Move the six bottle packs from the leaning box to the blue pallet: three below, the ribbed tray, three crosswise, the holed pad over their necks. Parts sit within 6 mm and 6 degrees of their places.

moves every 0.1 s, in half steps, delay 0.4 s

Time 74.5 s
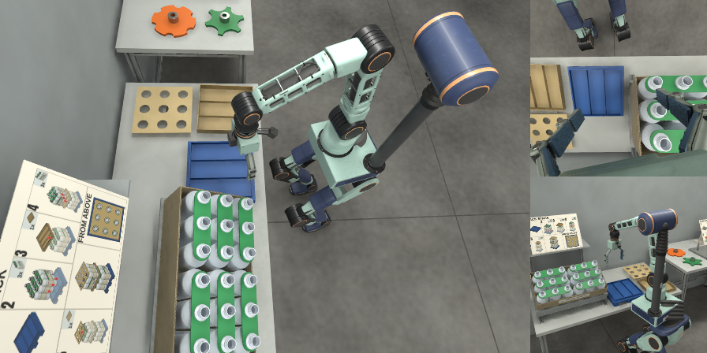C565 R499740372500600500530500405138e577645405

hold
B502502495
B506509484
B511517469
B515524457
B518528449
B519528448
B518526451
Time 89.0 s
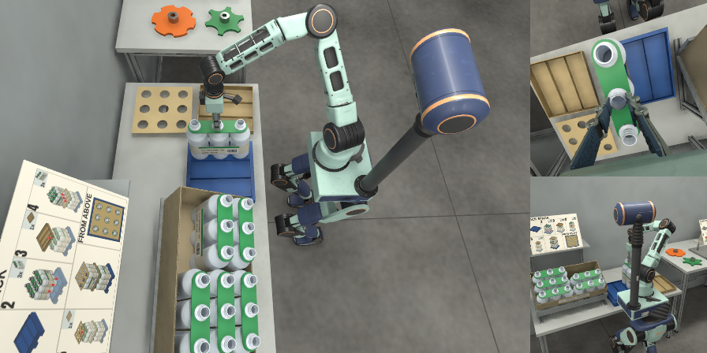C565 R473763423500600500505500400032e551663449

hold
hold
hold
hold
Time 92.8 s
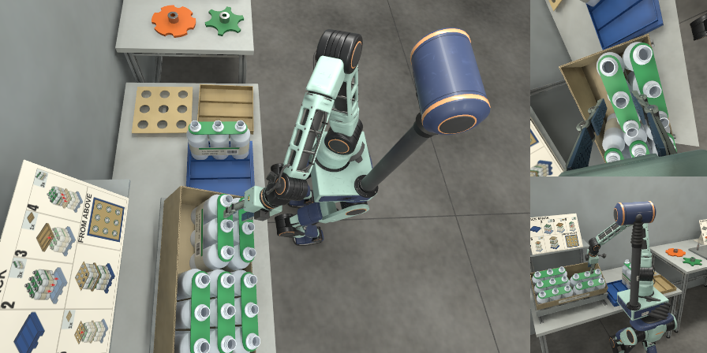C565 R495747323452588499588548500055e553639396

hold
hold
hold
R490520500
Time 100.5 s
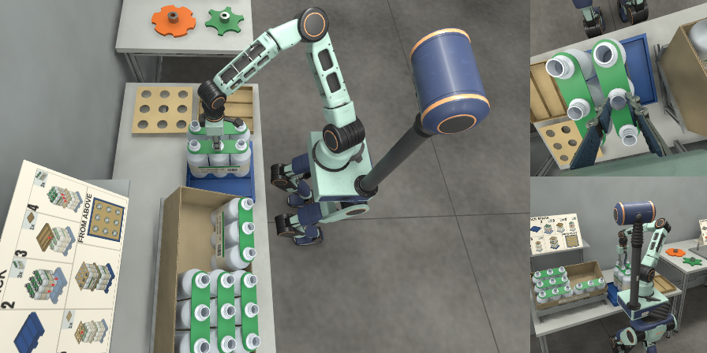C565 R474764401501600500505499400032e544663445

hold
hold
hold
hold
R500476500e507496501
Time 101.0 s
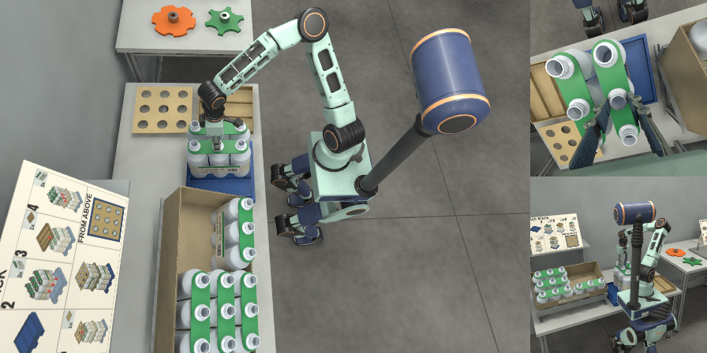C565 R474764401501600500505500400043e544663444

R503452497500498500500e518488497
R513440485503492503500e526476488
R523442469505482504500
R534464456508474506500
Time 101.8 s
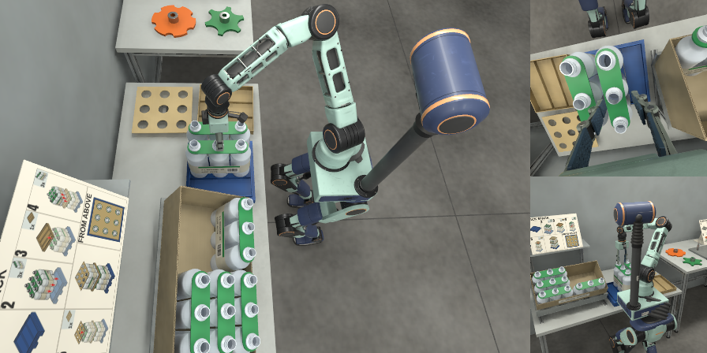C565 R477751396497600502515502401055e549658442

R543502445506468508500
R542502444506468508500
R543502442508466506500
R543502442508466506500
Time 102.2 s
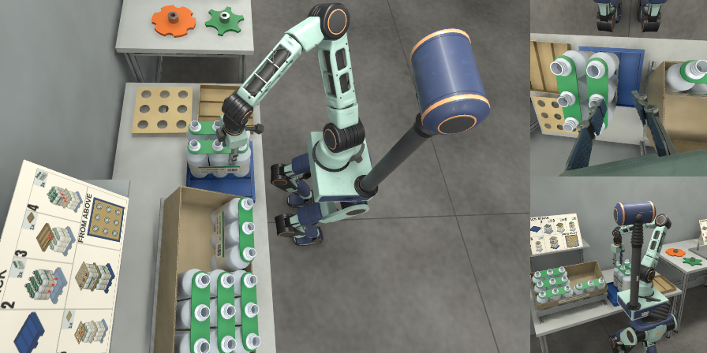C565 R487751384489599507539511408055e554653437

R543502442508466509500
R543502442506468508500
R543502442506466508500
R539502444506466508500
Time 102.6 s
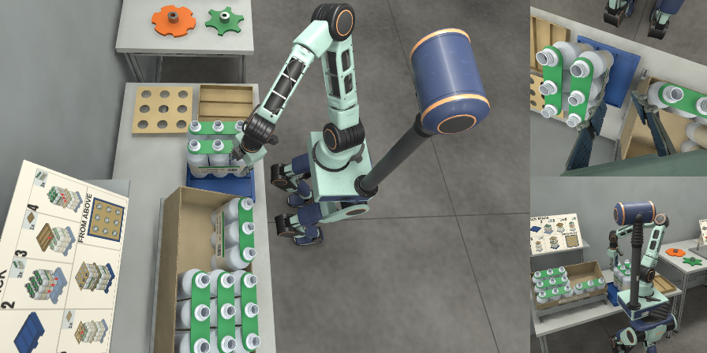C565 R496751373481598509557518420055e556649432

R536504441508466509500
R531506437508466509500
R525506438508468506500
R520508436508466506500
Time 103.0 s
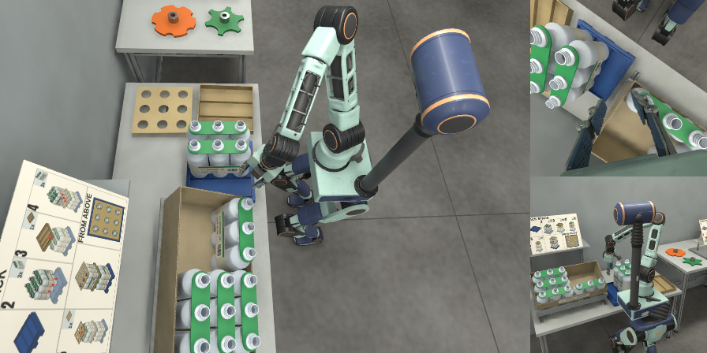C565 R506752359471595509576529441055e556646426

R514510433506466508500e502484434
R507512433506466508500
R501514433506468508500
R497514435506468508500
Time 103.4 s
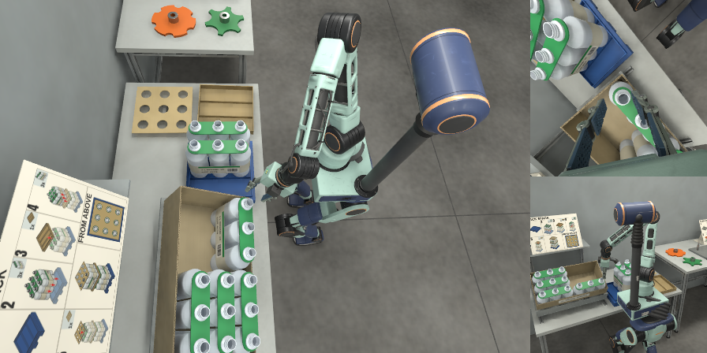C565 R513753345462592507586538464055e556642414

R496512439506470508500e486504452
R496512452503478505500e459512474
R495510465502484504500e464510483
R497504482500490503500
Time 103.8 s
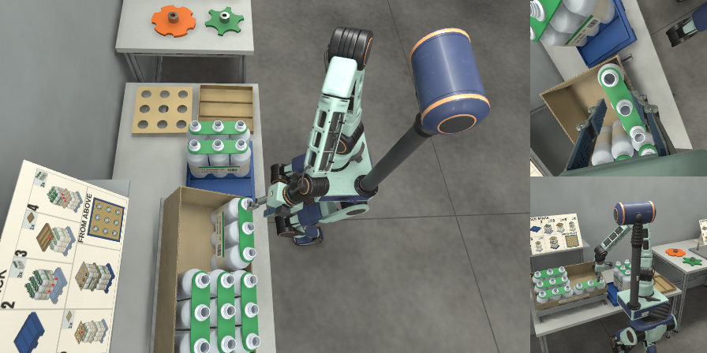C565 R514756332456590503589544486055e560638397

hold
hold
hold
R493512499
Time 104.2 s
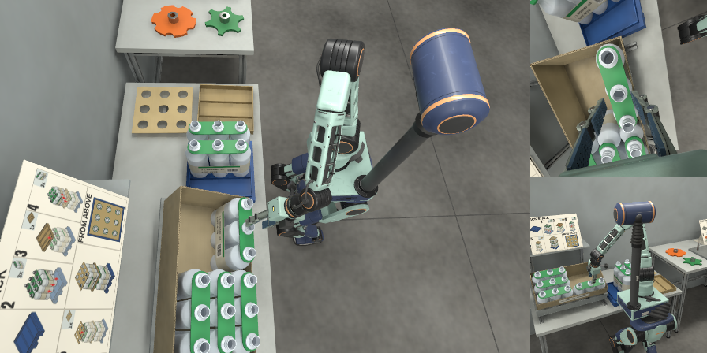C565 R513758321451587498587549505055e555639389

R487524500
R483532499499502502500
R482532500
R484528500
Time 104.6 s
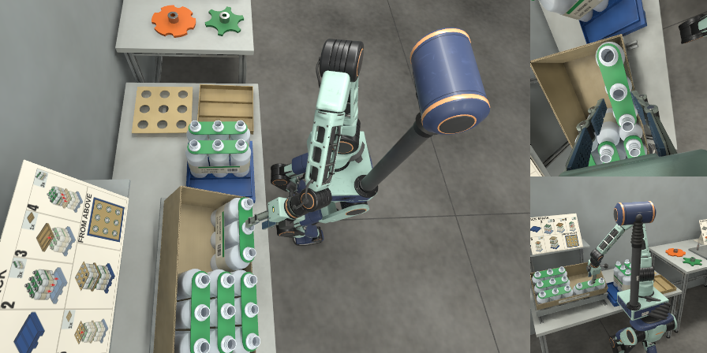C565 R513759321451587497587549505055e554639389

R489522501
R494512501
hold
R500500500
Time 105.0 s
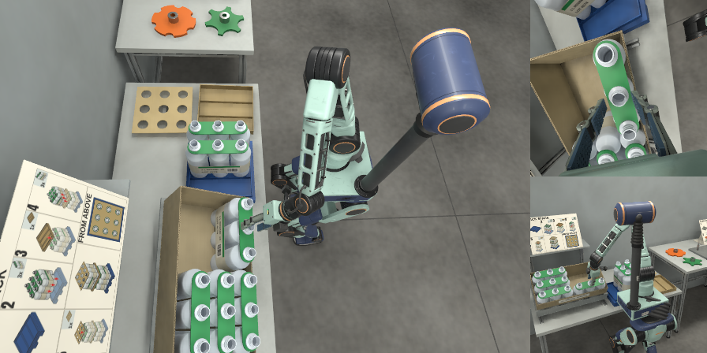C565 R509766321451587497587549504055e546642386

hold
R500500500500500500460
R500500500500500500460
R500500500500500500460
R500500500500500500460
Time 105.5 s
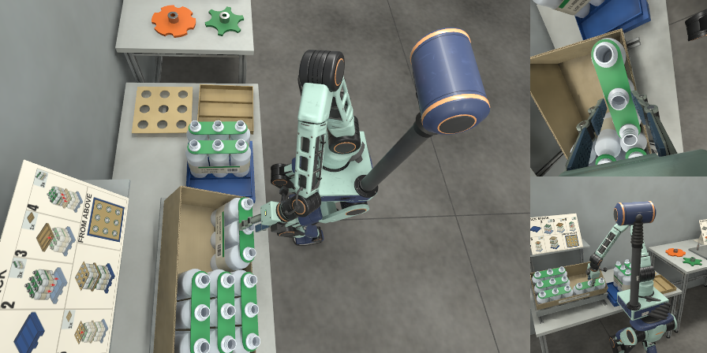C565 R508768321451587497587549504055e543644384

R500500500500500500468
hold
R503496500
R513478500
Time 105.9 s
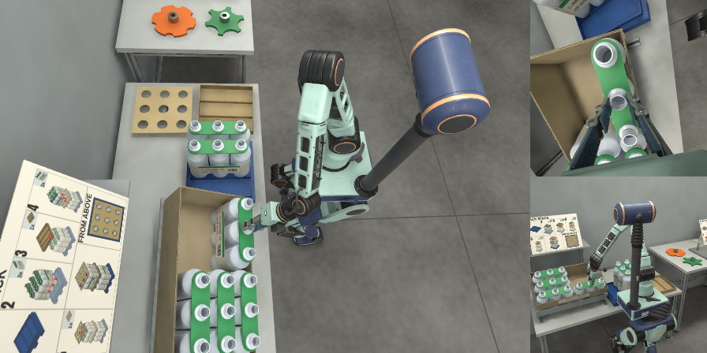C565 R508768321451587497587549504032e543644384

R524458502
R529452503e566474518
R527454502e565476515
R526456500e583476509
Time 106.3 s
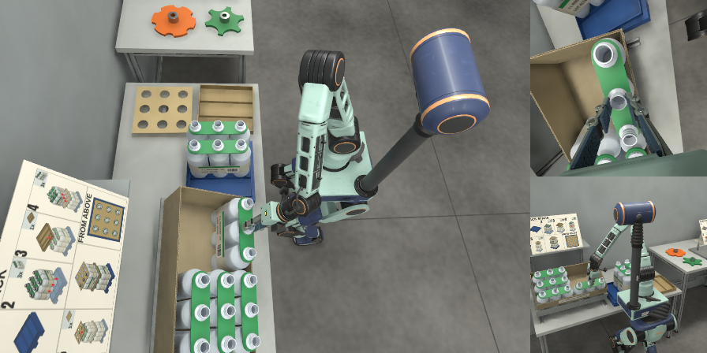C565 R508767321451587497587549504032e543644384

R528456500e569482513
R533454501e508498538
R536442504e455512561
R537434502e441520565
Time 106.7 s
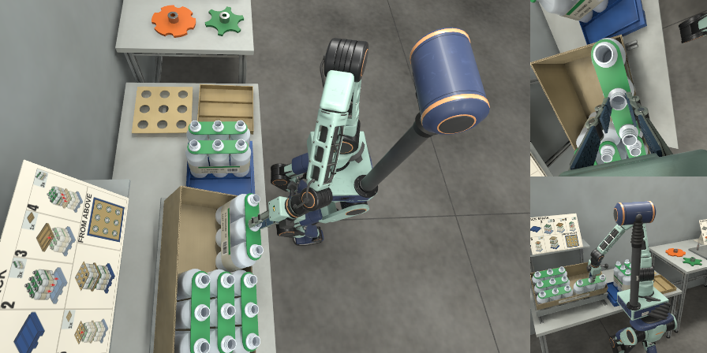C565 R514757321451587497587549504032e557638388

R543422502
R548410501498502499500
R541400500498510496500
R524398499497518495500
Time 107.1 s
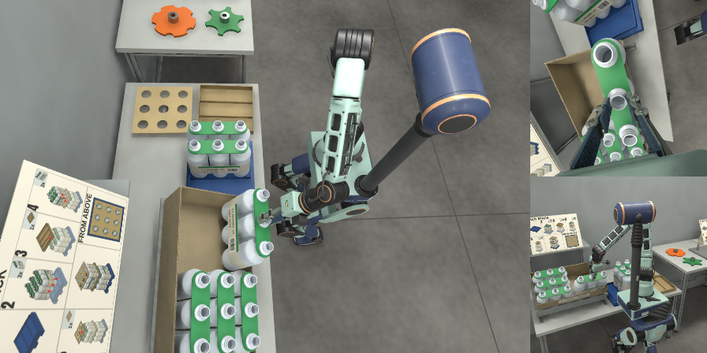C565 R521745321450586497586550504032e561637396

R505400497494526495500
R488410498491532492500
R475420502491536492500
R465436510491536492500
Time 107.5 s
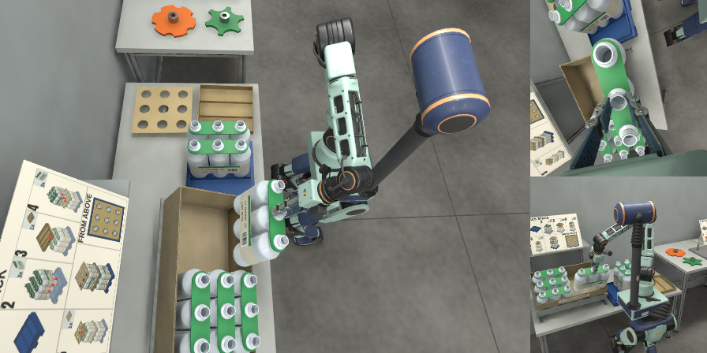C565 R531724322452588499588548499032e553641407

R459448518491536492500e513496503
R456460525491536492500
R453470531491536492500
R450476539491536492500
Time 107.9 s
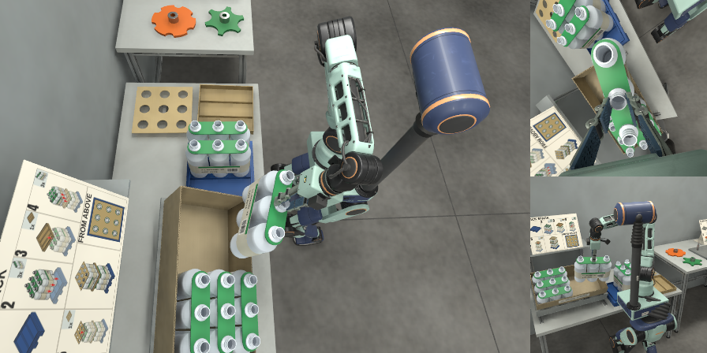C565 R528706322459591504588541475032e554641407

R449484543491536492500e513500513
R446488546492534494500
R445490548494534492500
R441492552492536491500
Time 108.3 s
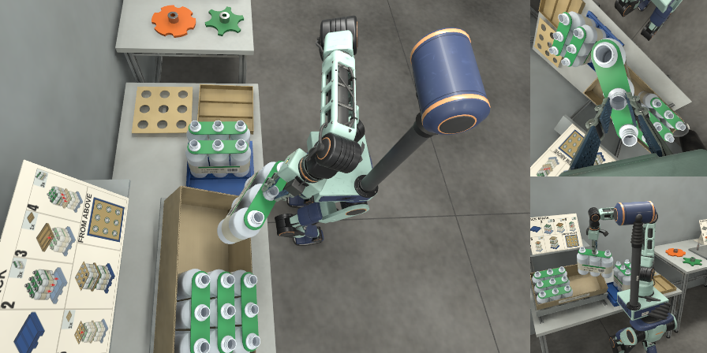C565 R519698327467594508581533452032e555641409

R445494553491536492500
R446494556492534494500
R446494556494534492500
R445494561492536491500
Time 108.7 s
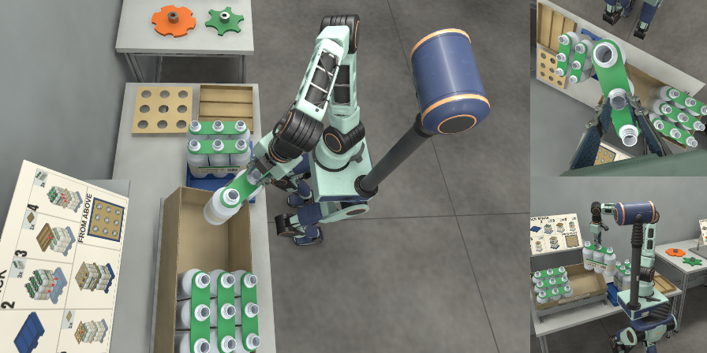C565 R506695339478597509565522427032e556641412

R445494563491536492500
R446496565492534494500
R446500565494534492500
R448506563494534492500e473516520
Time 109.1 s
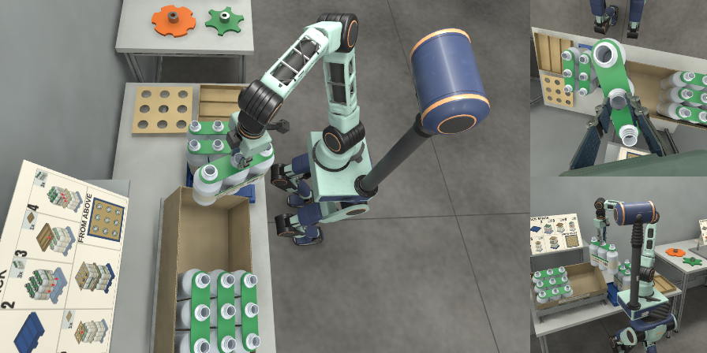C565 R494694351488599507544512411032e555642415

R457534558492530494500e479520529
R468566548494524495500e488520534
R483590530e493516530
R493602512500504500500e495514527
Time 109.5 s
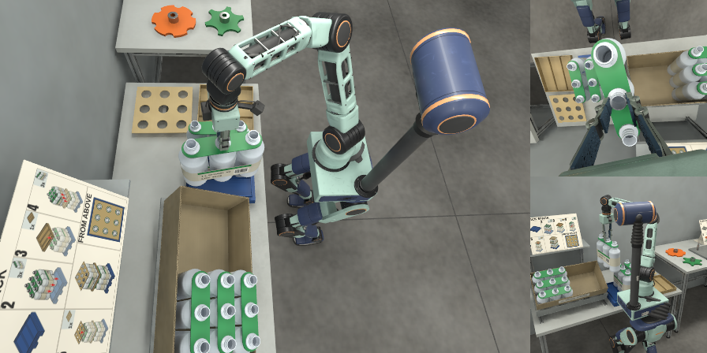C565 R481694366496600503519504402032e551645417

R500604503e492514525
R500606503e486516523
R499608504e482520519
R500606503e478522518
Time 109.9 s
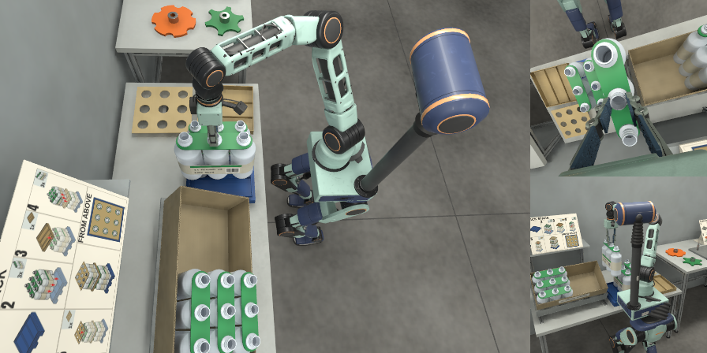C565 R475710375500600500505500400032e547649424

R502602504e474522515
R502598504e471524513
R500576503
R500550500
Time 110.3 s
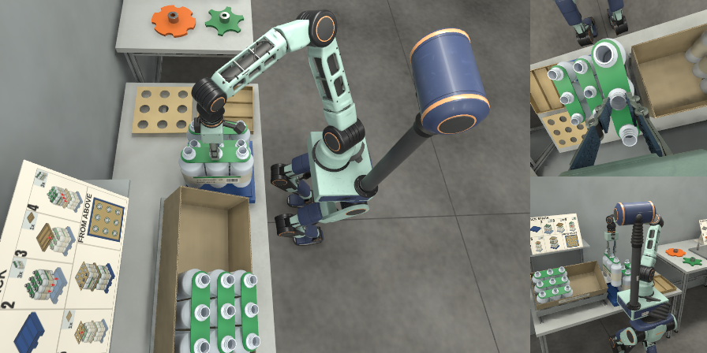C565 R475734375500600500504500400032e544653429

R500526500
hold
hold
hold
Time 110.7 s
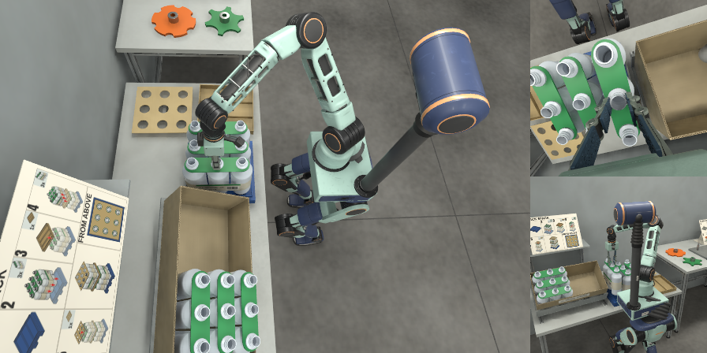C565 R475754376500600500504500400032e539657432

R501508511
R502520520500500497500
R500526516
R498526506
R500526500
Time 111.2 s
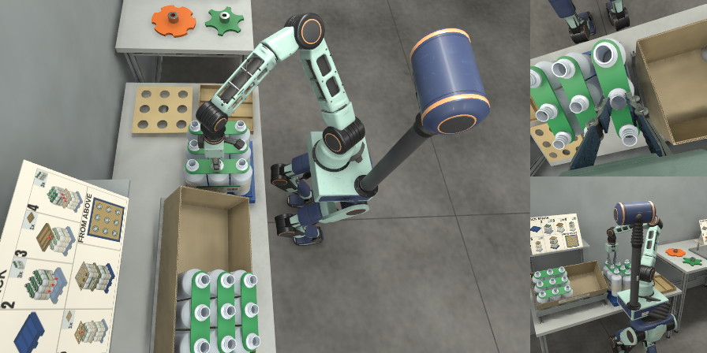C565 R475756376500600500504500400032e538658432

R502524501e489512507
R501512498
hold
hold
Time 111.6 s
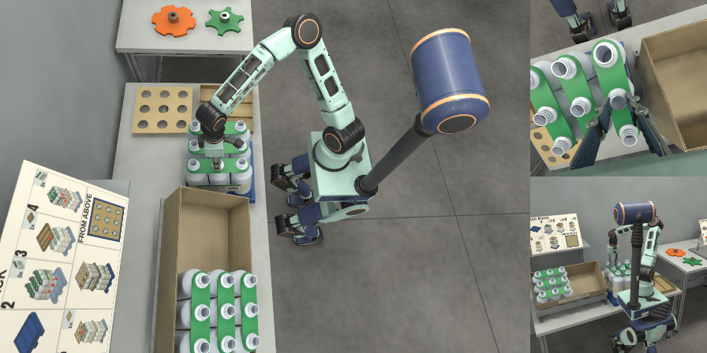C565 R475761379501600499504499400032e537660434

R500500500
R500500500500498500523
hold
R500500500500500500500
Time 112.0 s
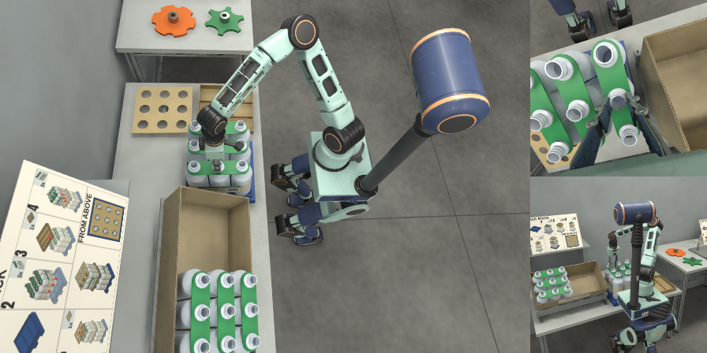C565 R476764379501600500505500400032e535662435

hold
hold
hold
hold
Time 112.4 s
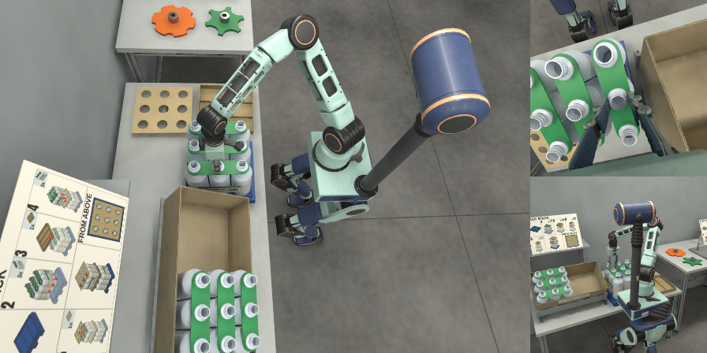C565 R476764379501600500505500400044e535662435

hold
R500476500500500500480
R502450504
R509434520500494500500
R517434542500486500500e551484524
R528458570500476500500e558498546
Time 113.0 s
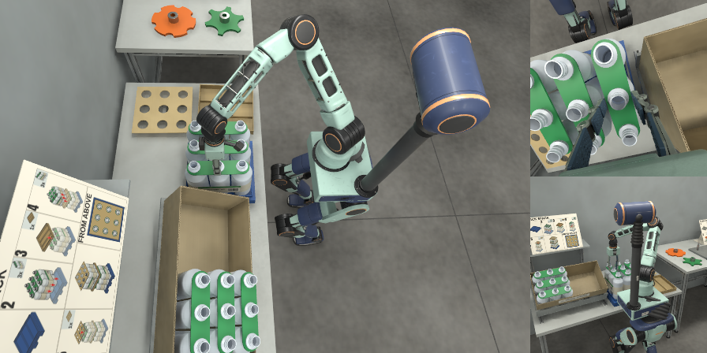C565 R476764379501600500505500400055e535662435

R536490592500468497500e561510558
R539504600500464497500e564518561
R541504601501464498500e567524561
R542504600501466498500e566526558
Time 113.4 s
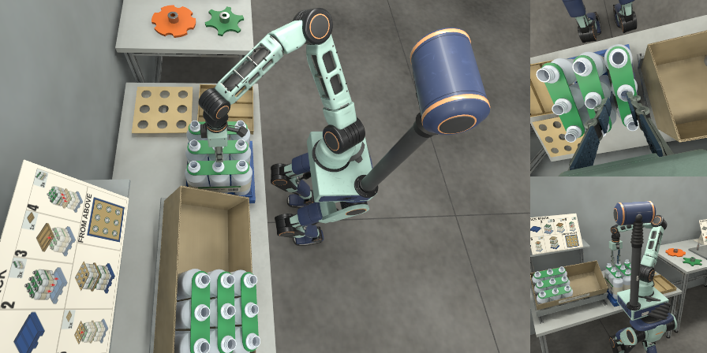C565 R477751383500600500510499401035e544657436

R541506601501466498500e567530553
R539506600501466498500e567534548
R540504598501466498500e566536542
R541506601501464498500e565538538
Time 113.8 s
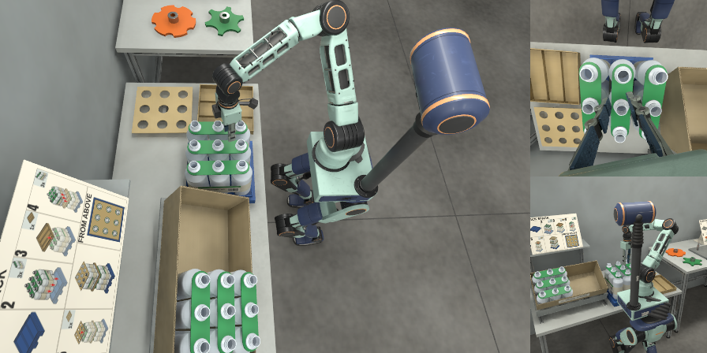C565 R487750407500600499538499408035e558661450

R539510600501464498500e560540534
R535518599501464498500e554544532
R533528595501464498500e547546528
R530542592501464498500e539550528
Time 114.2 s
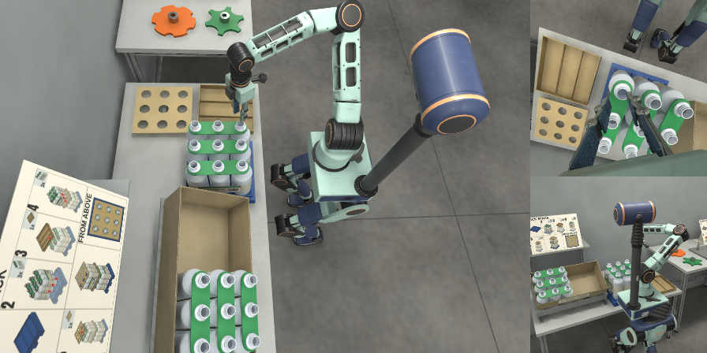C565 R495751429500600499561499421035e574668461

R525552586503464500500e534550525
R519564581503464500500e525552523
R516572575501464498500e518556522
R514578571501464498500e516556521
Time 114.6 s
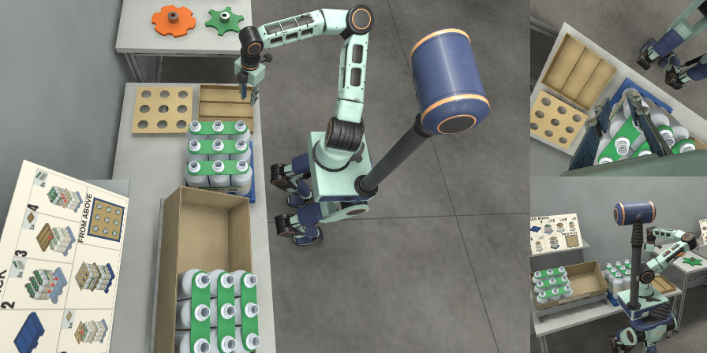C565 R503756451501600499581499441035e588679469

R512582570502464501500e513556519
R511584569502466501500e513554516
R510586566502468501500e508558515
R510590557503470500500e504560514
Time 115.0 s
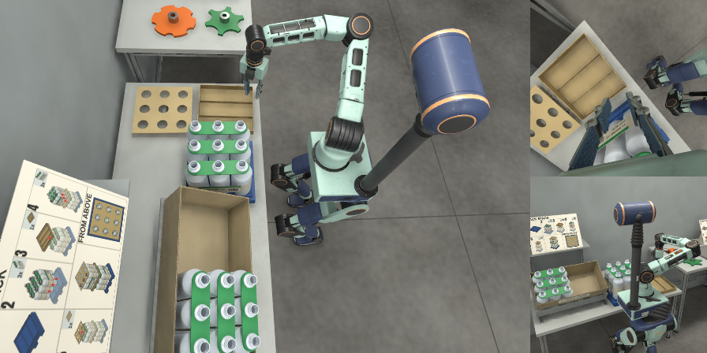C565 R507771468501600499594499465035e594691474

R507592548503476500500
R504596532502484501500
R503592518502490501500e496552507
R499574507
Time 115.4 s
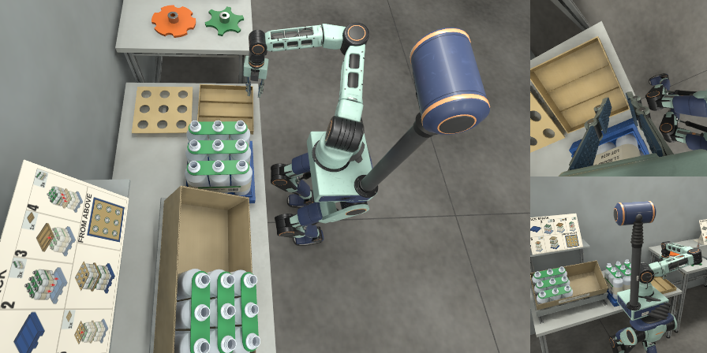C565 R510789483501600500600499490035e596704478

R499550502
R500524500
hold
hold
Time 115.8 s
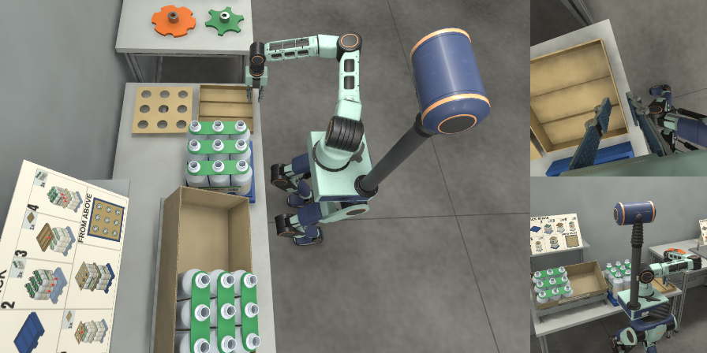C565 R511810489501600500600499502035e596716480

hold
R498518499
R496536499499500502500
R495544496e493532502
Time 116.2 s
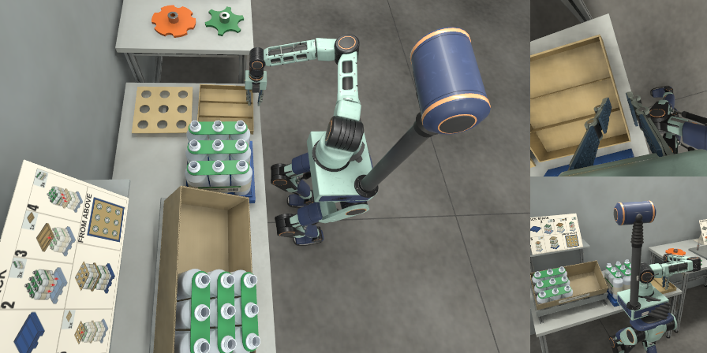C565 R511814489501600501600499502035e595719481

R495544496e496532502
R497540497
R498532499
R497518500
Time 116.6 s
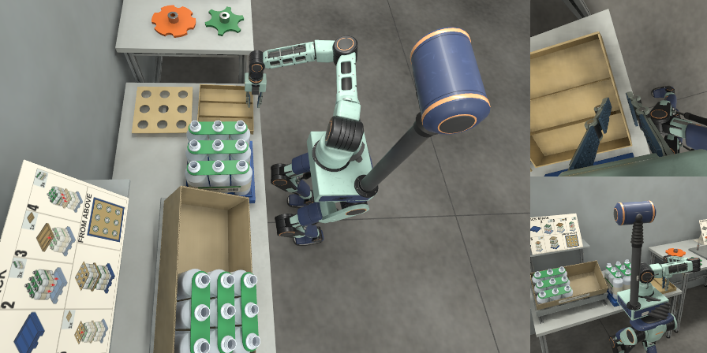C565 R511820489500600500600500501035e594721481

R498508499499500502500
R500500500
hold
hold
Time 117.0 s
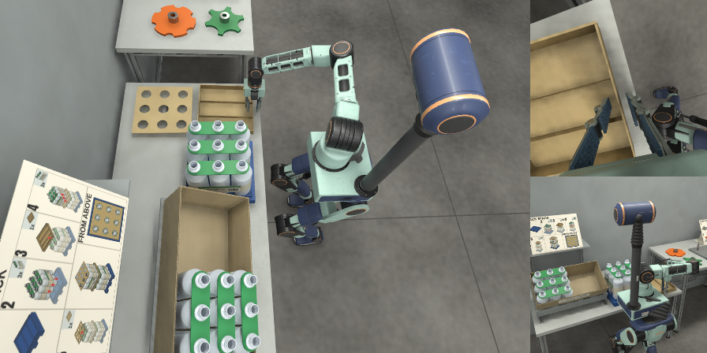C565 R510828488500600500600500501035e592726481

hold
R500500500500500500465
hold
hold
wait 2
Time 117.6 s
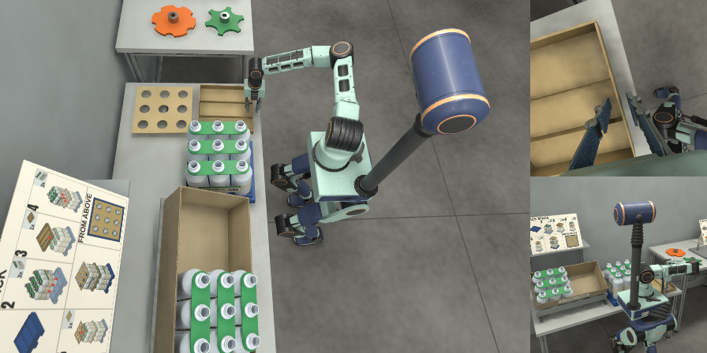C565 R510828489500600499600500502035e593727481

hold
hold
hold
R501488498
